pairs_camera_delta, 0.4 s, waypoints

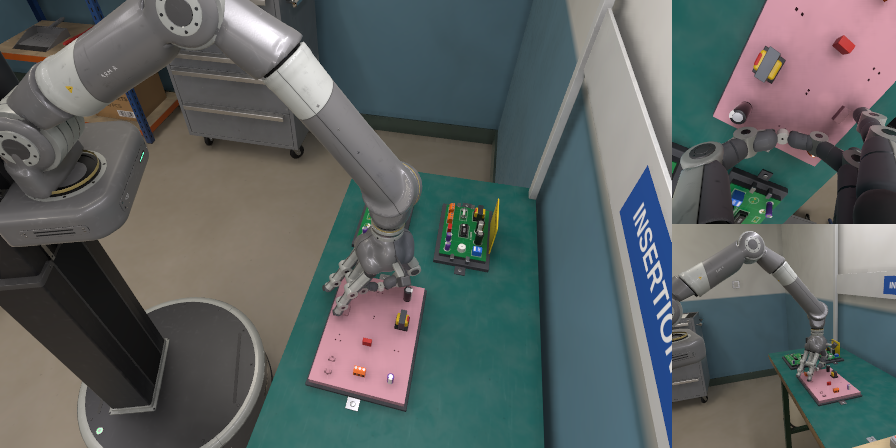R 93 134 926, 0 69 72, -97 17 -17, 11, tips 0 -20 157, 30 98 175, 0 14 159, -30 105 173. Camera 811, -4 -69 -73

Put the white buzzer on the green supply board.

position x=-1 y=-14 z=-1 rotation rx=-0.2 ry=-3.7 rz=-3.9 grip=-11 thumb thumb_x=+0 thumb_y=+5 thumb_z=-3 index index_x=+0 index_y=-4 index_z=+1 middle middle_x=+0 middle_y=-8 middle_z=-4 ring ring_x=+0 ring_y=+4 ring_z=-3
